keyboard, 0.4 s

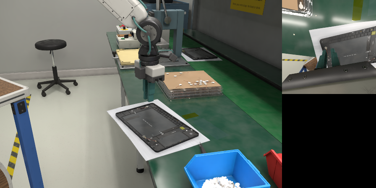R 27 367 784, 0 100 0, 53 0 -85, 14. Camera 418, 0 41 91, 100 0 0

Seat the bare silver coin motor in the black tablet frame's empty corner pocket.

> r5
